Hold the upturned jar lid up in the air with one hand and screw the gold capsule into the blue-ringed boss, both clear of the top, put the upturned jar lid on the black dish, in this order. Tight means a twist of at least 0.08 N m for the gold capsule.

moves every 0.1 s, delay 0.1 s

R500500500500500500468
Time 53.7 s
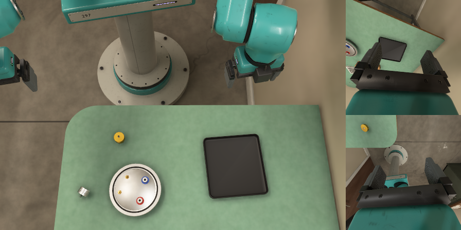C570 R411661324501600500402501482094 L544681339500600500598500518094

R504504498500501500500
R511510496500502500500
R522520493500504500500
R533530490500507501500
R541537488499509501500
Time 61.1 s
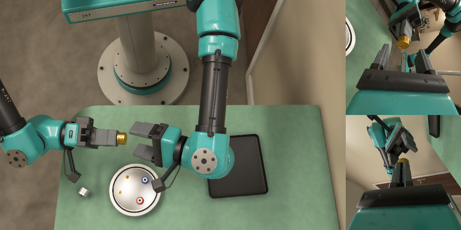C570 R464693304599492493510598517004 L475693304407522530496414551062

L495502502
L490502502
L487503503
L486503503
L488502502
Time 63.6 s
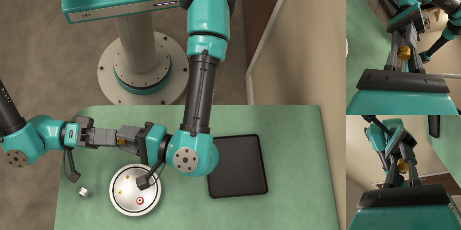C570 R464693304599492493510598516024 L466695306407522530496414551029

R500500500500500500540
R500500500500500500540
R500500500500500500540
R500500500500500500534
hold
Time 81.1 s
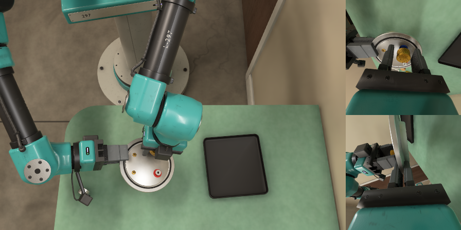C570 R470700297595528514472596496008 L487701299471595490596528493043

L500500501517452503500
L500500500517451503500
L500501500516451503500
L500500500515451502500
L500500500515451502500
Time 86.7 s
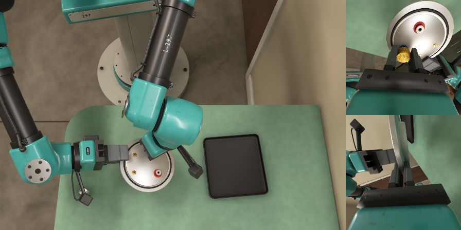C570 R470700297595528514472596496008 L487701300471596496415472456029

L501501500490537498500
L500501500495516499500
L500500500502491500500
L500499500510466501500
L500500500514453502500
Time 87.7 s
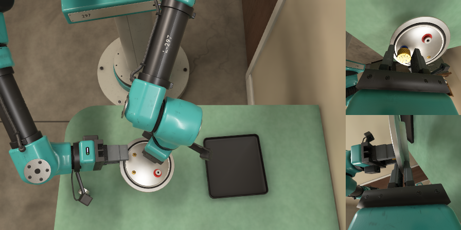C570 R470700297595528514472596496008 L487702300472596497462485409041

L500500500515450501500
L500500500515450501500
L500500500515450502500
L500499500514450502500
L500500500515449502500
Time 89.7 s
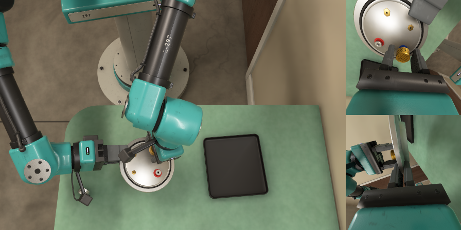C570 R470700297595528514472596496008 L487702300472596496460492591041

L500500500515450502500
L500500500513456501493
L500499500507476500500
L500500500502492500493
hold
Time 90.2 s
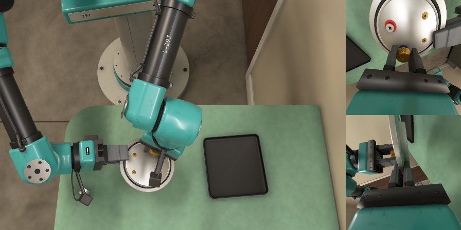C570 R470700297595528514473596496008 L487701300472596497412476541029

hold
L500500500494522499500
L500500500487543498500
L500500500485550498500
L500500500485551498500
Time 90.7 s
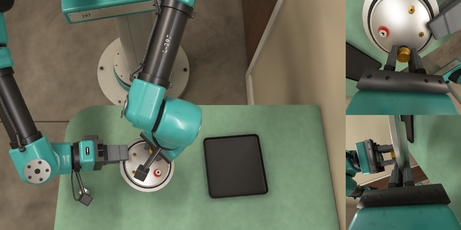C570 R470700297595528514473596496008 L487702300472596496436484575029

L500500500486550498500
L500500501486550498500
L500500501486550498500
L500500500485551498500
L499500500486550498500
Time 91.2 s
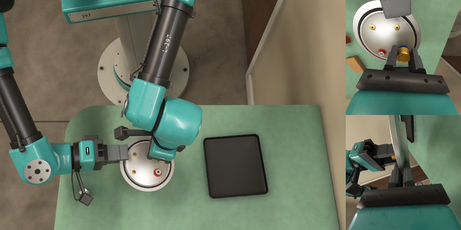C570 R470700297595528515473596496008 L487702300472596496525511596029

L500500501486551498500
L500500501486551498500
L500500501486550498500
L500500501486551498500
L500500501485551498500
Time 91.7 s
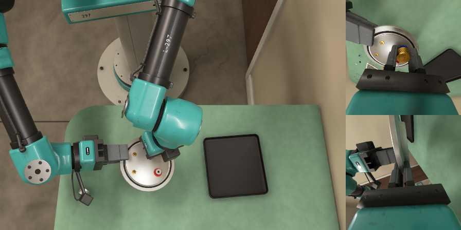C570 R470700297595528515473596496008 L487701300472596496591528530029

L500500501486550498500
L500500501486551497500
L500500500485550497500
L500500500485551498500
L501500501486550498500
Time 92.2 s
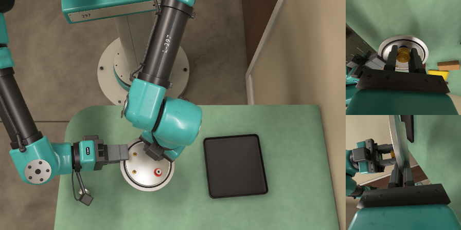C570 R470700297595528515473596496008 L487701300472596496574519436029

L501500501485551498500
L501500500485549498500
L500500500485550497500
L500500500485551497500
L501500501486549498500
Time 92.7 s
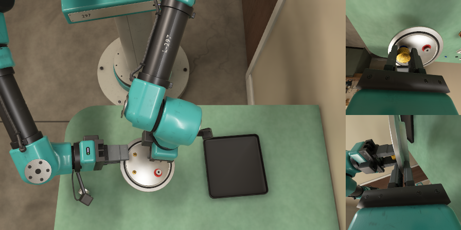C570 R470700297595528515473596496008 L487701300472596496490493401029

L501501501485551498500
L501500500485551498500
L500500500486549497500
L500500500486550497500
L500500500486550498512
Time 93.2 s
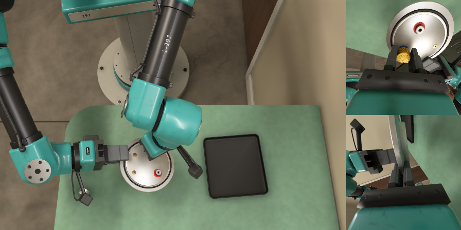C570 R470700297595528514473596496008 L487702300472596496419474448029

L501501500489538498500
L501500500495517499500
L500499500503490500500
L500500500510466501500
L500500500514453502500
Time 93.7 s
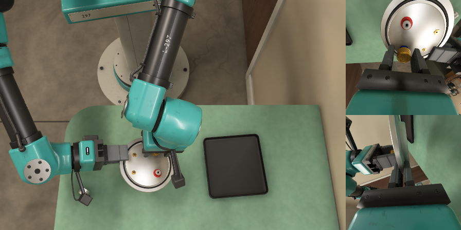C570 R470700297595528514472596496008 L487702300472596496405472485041

L500500500515449502500
L500500500515449502500
L500500500515449502500
L500500500514451502500
L500500500515450502500
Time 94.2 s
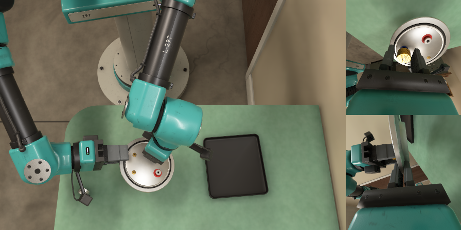C570 R470700297595528514472596496008 L487702300472596496462485409041

L500500500515450502500
L500500500515450501500
L500500500515450501500
L499500500514451502500
L500500500514450502500
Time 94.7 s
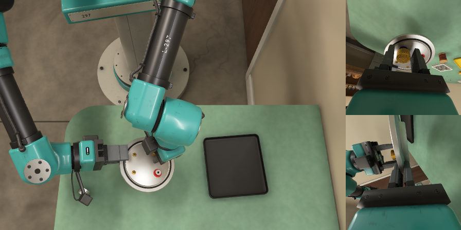C570 R470700297595528514472596496008 L487702300472596496553512416041

L500500500515450502500
L500500500515449502500
L500500500515449502500
L500500501515450502500
L500500500515450502500
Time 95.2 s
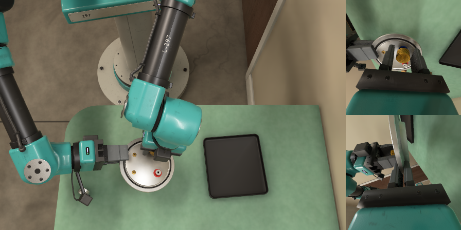C570 R470700297595528514472596496008 L487702300472596496596528500041

L500500500515449502500
L500500500515449502500
L500500500514450502500
L500500500514450502500
L500500500515450502500
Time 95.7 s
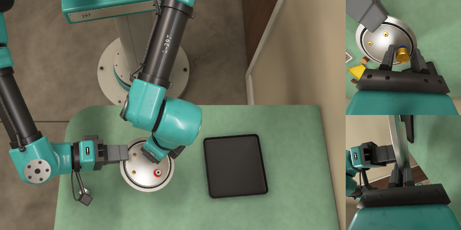C570 R470700297595528514472596496008 L487702300472596496551518584041

L500500500515450502500
L500500500515451502500
L500500500515450502500
L500500500514450501500
L500499500514450501493
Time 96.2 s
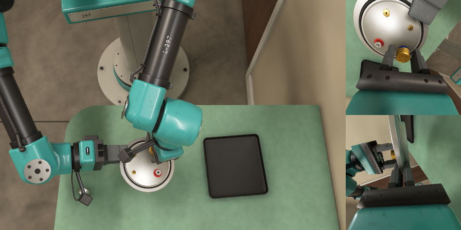C570 R470700297595528514472596496008 L487702300472596497460491591041

L500499500515450502500
L500500500513456502493
L500501500507475501493
L500500500502492500493
hold
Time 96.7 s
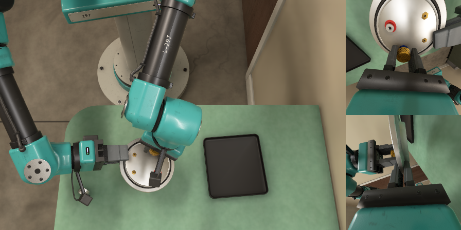C570 R470700297595528514472596496008 L487702300472596496412476541029

hold
L500500500494522499500
L500500500487543499500
L500500500485550498500
L500500500485550498500
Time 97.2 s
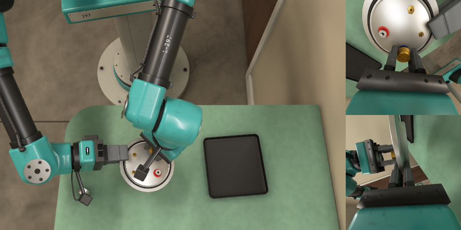C570 R470700297595528514472596496008 L487702300472596496436484576029

L499500501486550498500
L500500501486550498500
L500500500486551498500
L500501500486550498500
L499501501486550498500
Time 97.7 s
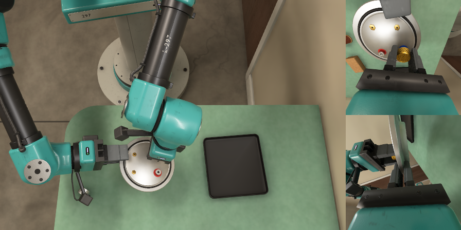C570 R470700297595528515473596496008 L487702300472596496516509598029

L500500501485551498500
L500500501485551498500
L500500501486551498500
L500500501486550498500
L500501501486551497500
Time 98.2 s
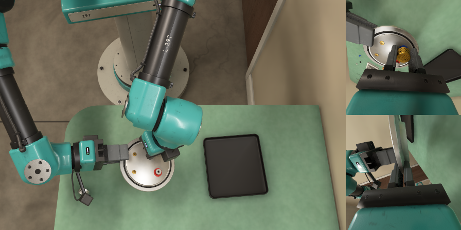C570 R470700297595528515473596496008 L487702300471596496591528529029

L500501501486550497500
L500501500486551498500
L500500500486551498500
L500500501485550497500
L500500501485551497500
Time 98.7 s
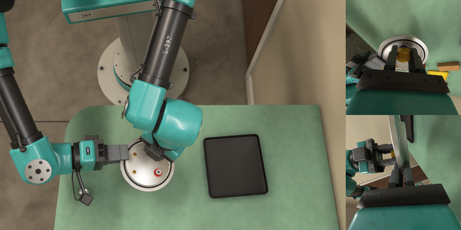C570 R470700297595528515472596496008 L487702300471596496574520436029

L501500500485551498500
L501501500486550498500
L501500501485551498500
L500500501485550498500
L500500500485550498500
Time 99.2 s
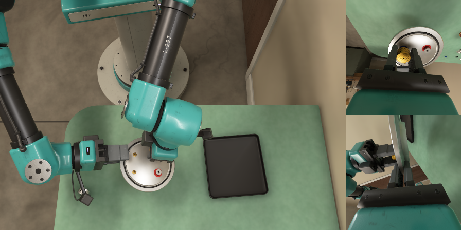C570 R470700297595528515472596496008 L487702300471596496489493401029

L500500500486550498500
L501500500486550498500
L501500500485550498500
L500501501485550498500
L500500501485550497512
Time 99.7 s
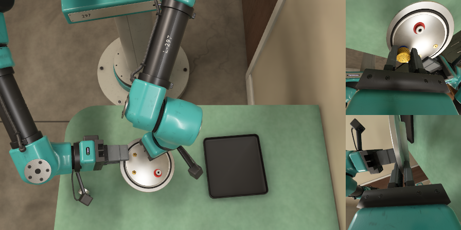C570 R470700297595528514472596496008 L487702300471596496414472456029

L500500500489537498500
L500500500496517499500
L500501500504490500500
L500500500510466501500
L500499500513453502500
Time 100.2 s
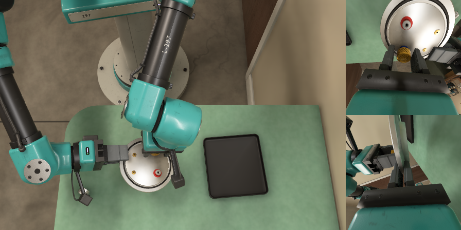C570 R470700297595528514472596496008 L487702300472596497405472484041

L500499500515450502500
L500500500515450502500
L500501500515449502500
L500500500515449502500
L500500500515450501500
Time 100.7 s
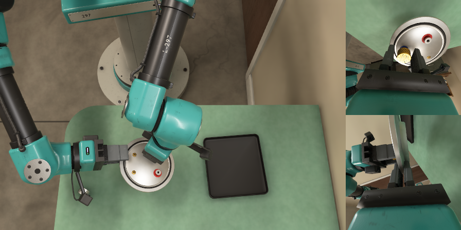C570 R470700297595528514472596496008 L487702300472596496461485409041

L500500500515449501500
L500500500515450502500
L500500500515451502500
L500500500515450502500
L500500500515449502500
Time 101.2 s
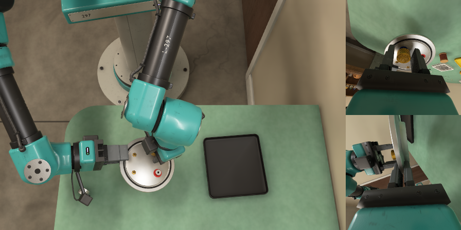C570 R470700297595528514472596496008 L487702300472596497553513416041

L500500500514450502500
L500500500514450502500
L500499500515450502500
L500500500515449502500
L500500500515449502500
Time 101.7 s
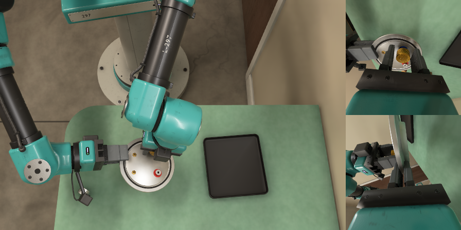C570 R470700297595528514472596496008 L487702300472596496596528500041

L500500500515450502500
L500500500515449502500
L500500500515450502500
L500500500515450502500
L500500500515450502500
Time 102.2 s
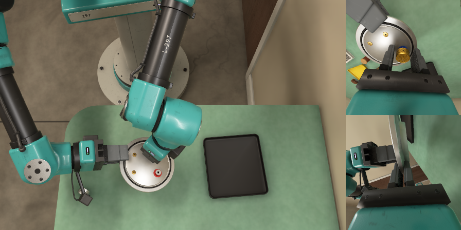C570 R470700297595528514472596496008 L487702300472596496559520578041

L500500500514450502500
L500500500515449502500
L500500500515450502500
L500500500515450502500
L500500500515449501493
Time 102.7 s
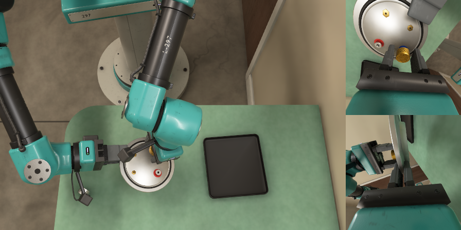C570 R470700297595528514472596496008 L487702300472596496461492592041

L500500500515449501500
L500500500513457502500
L500500500507475501493
hold
L500500500500499500493
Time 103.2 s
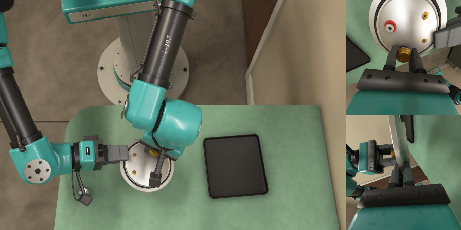C570 R470700297595528514472596496008 L487702300472596496412476541030

L500500500
hold
hold
L500500500494522499500
L500500500487543498500
L500500500485549498500
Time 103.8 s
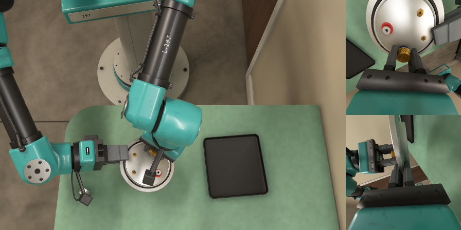C570 R470700297595528514472596496008 L487702300472596497418478553029

L500500500486550498500
L500500500486551498500
L500500501485551498500
L500500501485551498500
L499500500486550498500
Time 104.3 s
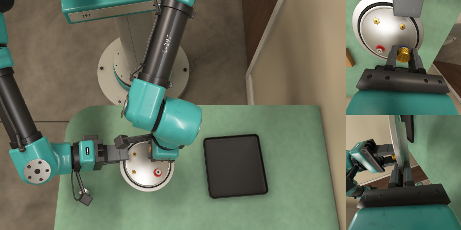C570 R470700297595528515473596496008 L487702300472596496507507600029

L499500500486549498500
L500500501486550498500
L500500501486551498500
L500500501486550498500
L500500501486551498500
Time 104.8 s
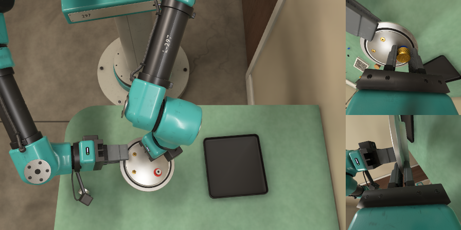C570 R470700297595527515473596496008 L487702300472596496578526557029

L500500501486551497500
L500501501486550497500
L500501501485551498500
L500500500485551498500
L501500500485551497500
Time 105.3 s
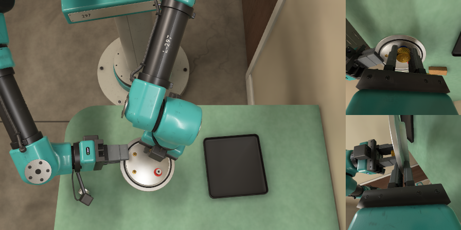C570 R470700297595528515473596496008 L487702300471596496589525462029

L501500501486550497500
L501501501486550497500
L500500500485550498500
L500500500485550498500
L501500500485551498500
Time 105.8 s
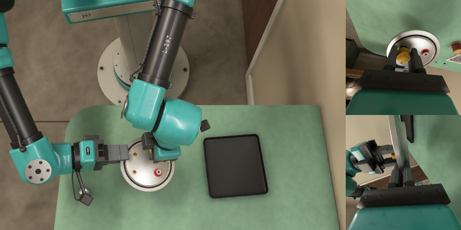C570 R470700297595528515472596496008 L487702300472596496509499400029

L501500500485551498500
L501500500485551498500
L501500501485550497500
L501500500485550497500
L500500500486549498500
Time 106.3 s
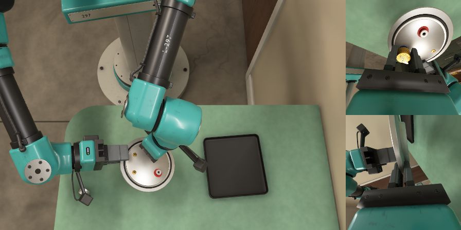C570 R470700297595528514473596496008 L487702300472596496424475440029

L500501500486550498512
L500500500489537498500
L500500500496515499500
L500500500503490500500
L500500500510467501500
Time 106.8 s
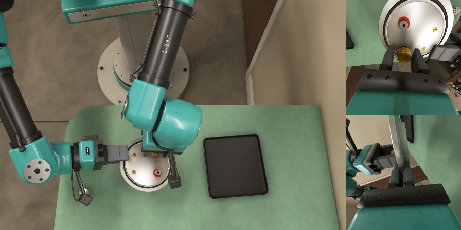C570 R470700297595528514472596496008 L487702300472596496404472500041

L500499500514453502500
L500500500515450502500
L500500500515449502500
L500500500515450502500
L500500500515450502500
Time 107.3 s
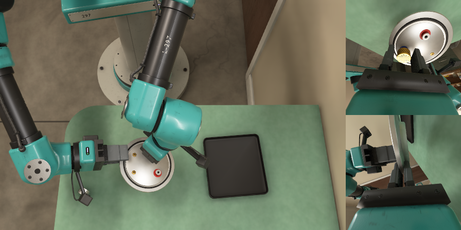C570 R470700297595528514472596496008 L487702300472596496445481419041

L500500500515450501500
L500500500515450501500
L500500500514450502500
L500500500514449502500
L500500500515449502500
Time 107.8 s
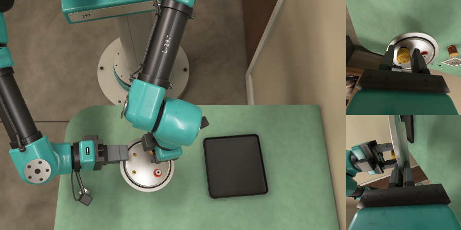C570 R470700297595528514472596496008 L487702300472596496535506407041

L500500500515450502500
L500500500515450502500
L500500501515449502500
L500500500515450502500
L500500500515449502500
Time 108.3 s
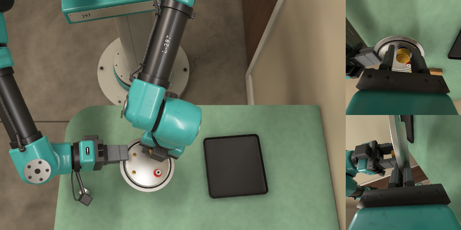C570 R470700297595528514472596496008 L487702300472596496592525469041

L500501500515450502500
L500500500515450502500
L500500500514451502500
L500499500514450502500
L500499500515451502500
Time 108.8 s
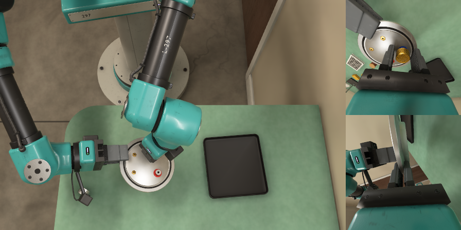C570 R470700297595528514472596496008 L487702300472596496567522571041

L500500500515450502500
L500501500515449502500
L500500500515449502500
L500500500515449502500
L500500500515450501500
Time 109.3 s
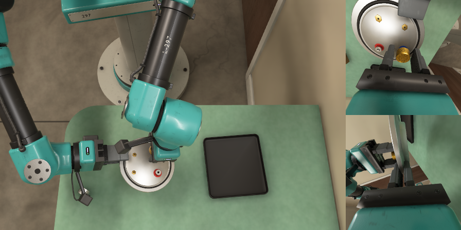C570 R470700297595528514472596496008 L487702300472596497478497598041

L500500500515450501493
L500500500514450502500
L500499500512457502493
L500500500507476501493
L500500500502492500493
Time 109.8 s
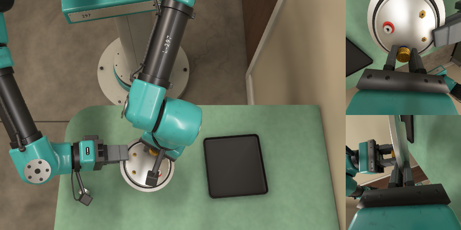C570 R470700297595528514472596496008 L487702300472596496413476544030

hold
L500500500500500500493
L500500500500500500504
hold
L500500500
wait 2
L500500500494522499500
L500500500488543498500
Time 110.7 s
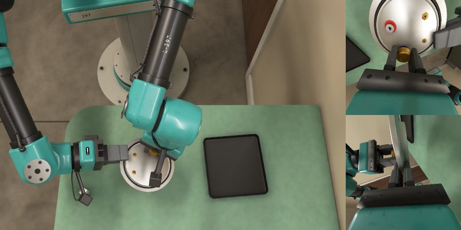C570 R470700297595528514472596496008 L487702300472596496414476545029

L500500500485549498500
L500500500485550498500
L500500500486550498500
L500501500486550498500
L500501501485550498500
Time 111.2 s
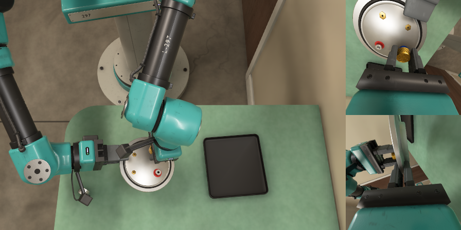C570 R470700297595528514473596496008 L487702300472596496478497598029

L500500501486550498500
L500500500486550498500
L499500500486550498500
L500500501486550498500
L500500501486550498500
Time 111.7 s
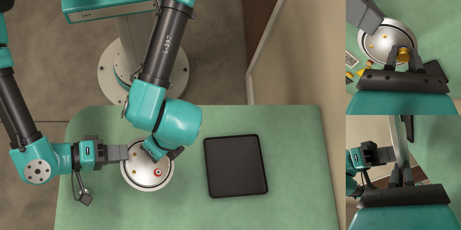C570 R470700297595528515473596496008 L487702299472596496573524564029

L500501501486550498500
L500501501486550497500
L500500501485551497500
L500500500485550498500
L500500500485551498500
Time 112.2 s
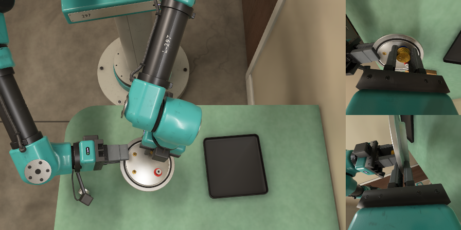C570 R470700297595528515473596496008 L487702300472596496592526470029

L500501501486550497500
L501500501486550497500
L501500500486550498500
L501500500485551498500
L500500501485550498500
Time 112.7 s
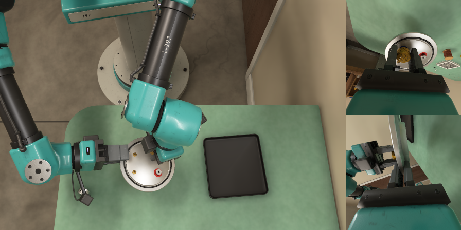C570 R470700297595528515472596496008 L487702300472596496527504404029

L500500501485550498500
L500500500485550498500
L501500500486550497500
L501501500486551497500
L500501500485551498500
